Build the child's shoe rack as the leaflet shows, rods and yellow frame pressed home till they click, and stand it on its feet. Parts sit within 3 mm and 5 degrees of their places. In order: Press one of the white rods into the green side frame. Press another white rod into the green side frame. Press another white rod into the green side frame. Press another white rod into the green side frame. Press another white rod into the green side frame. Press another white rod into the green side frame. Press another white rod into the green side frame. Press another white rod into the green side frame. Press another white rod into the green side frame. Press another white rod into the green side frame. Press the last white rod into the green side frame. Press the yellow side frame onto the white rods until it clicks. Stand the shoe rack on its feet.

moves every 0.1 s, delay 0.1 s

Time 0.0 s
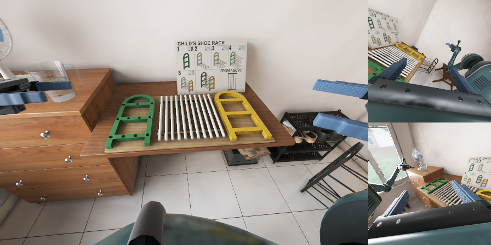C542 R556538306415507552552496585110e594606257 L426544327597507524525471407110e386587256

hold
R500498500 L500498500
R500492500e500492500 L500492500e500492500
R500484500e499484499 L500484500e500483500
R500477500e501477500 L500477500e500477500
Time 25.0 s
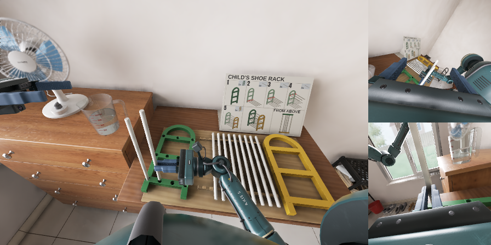C542 R473613319400503506506500600011e560619248 L426544327597507524525471407110e386586256

hold
hold
R499502499
R499506499
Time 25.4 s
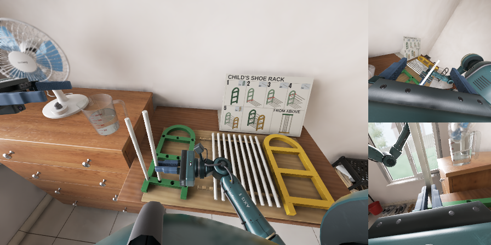C542 R473613318400501506506499600011e560619247 L426544327597507524525471407110e386586256

R499509499
R500511499
R500512499
R500513500
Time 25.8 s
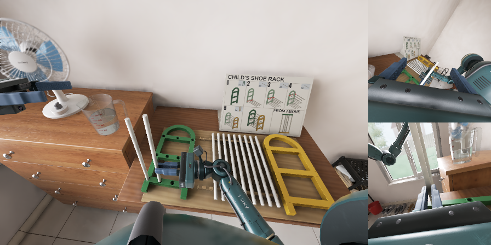C542 R473616318400502506506499600011e559619246 L426544327597507524525471407110e386586256

R500513500
R500512500500500499500e496501499
R500513500500500497500e497501499
R500517500
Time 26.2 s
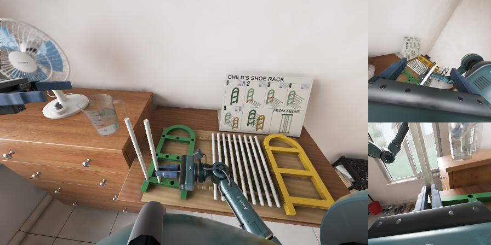C542 R473619318400501506506499600011e558619246 L426544327597507524525471407110e385587256

hold
hold
R500510500499500496500
R500504500
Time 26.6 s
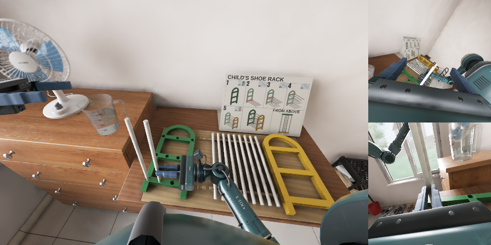C542 R473620318400499506506499600011e557619247 L426544327597507524525471407110e385587256

R500499500499500497500
R500494500499500499500
hold
R500496500
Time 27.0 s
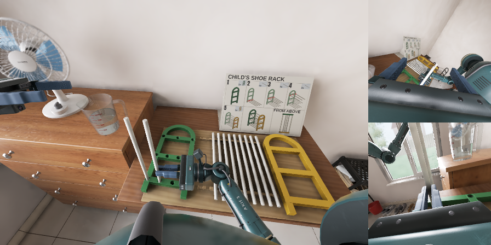C542 R473619318400501506506500600011e559619246 L426544327597507524525471407110e386586256

hold
hold
R500503500
R500506500501500500516
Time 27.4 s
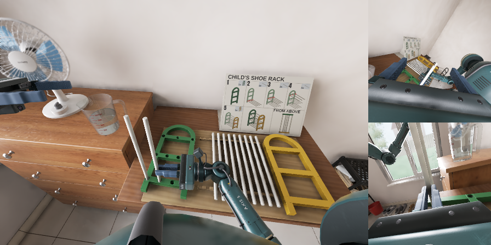C542 R473618318400501506506500600011e559619246 L426544327597507524525471407110e386586256

hold
hold
hold
R502501500501500500500
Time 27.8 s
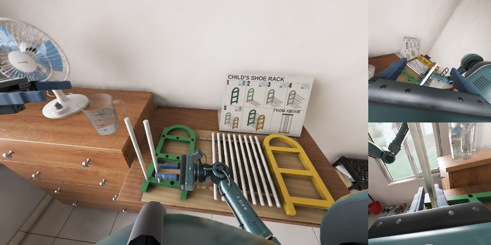C542 R473619318400501506506500600027e558619246 L426544327597507524525471407110e386586256

R508500500503498497500
R514499500506495492500
R518498501511492487500
R520500502514490484500
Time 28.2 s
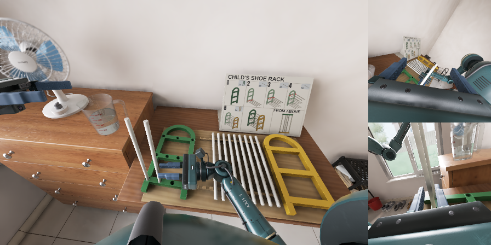C542 R476619318400506503502495600027e562618248 L426544327597507524525471407110e386586256

R521501505516490482500e523492527
R522501508516490481500e521491528
R523501510516489481500e520489530
R525501512515489482491
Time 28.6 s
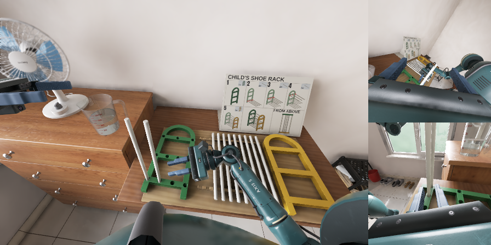C542 R485619320405531493484475595027e572615258 L426544327597507524525471407110e386586256

R526501515515489482500
R527502517515489482500
R528502519515489481500
R528503520515490481500
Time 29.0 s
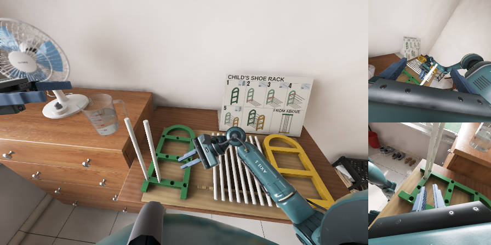C542 R497621326421561489458461582018e582607275 L426544327597507524525471407110e386587256

R528503522516490482500e510484524
R529504523516489482500e508484522
R528504524515489482500e507483521
R527504525515489481500e507483519
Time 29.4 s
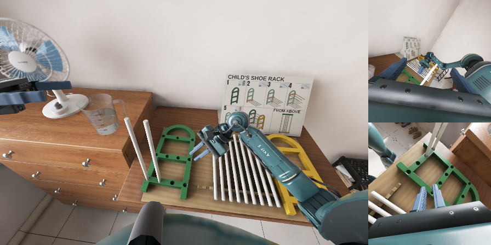C542 R508622334439579494438458566018e585602282 L426544327597507524525471407110e386586256

R526505524516490481500
R525506523516490482500
R523507523515489482500
R522507522515489481500
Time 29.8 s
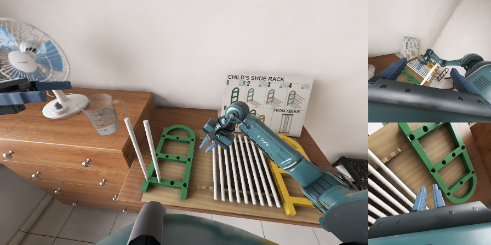C542 R519624345463593506419464546018e588595289 L426544327597507524525471407110e386586256

R520508521516490481500
R518509519516490482500
R516510517515489482500e501497502
R514511515515490482500
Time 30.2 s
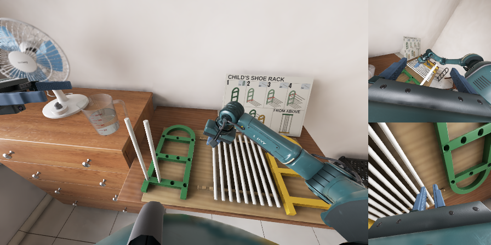C542 R527628354487596524405480526018e590591292 L426544327597507524525471407110e386586256

R510513511513492485500
R507514508509494489500
R503510504505496494500
hold
